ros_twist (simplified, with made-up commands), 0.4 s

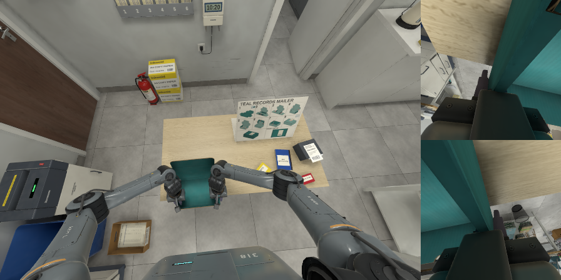R 183 -53 823, -38 -5 -92, 1 -100 5, 15. L 186 190 822, -40 6 -92, 1 -100 -7, 16. Base. Camera 215 -5 1745, 36 -3 -93, -9 -100 0

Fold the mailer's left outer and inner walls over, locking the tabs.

right_twist: {linear: {x: 0.000, y: 0.001, z: 0.005}, angular: {x: 0.01, y: -0.02, z: 0.00}}
right_gripper: {position: 0.040}
left_twist: {linear: {x: -0.002, y: 0.001, z: 0.012}, angular: {x: 0.01, y: -0.14, z: -0.02}}
left_gripper: {position: 0.006}
cmd_vel: {linear: {x: 0.000, y: 0.000}, angular: {z: 0.000}}
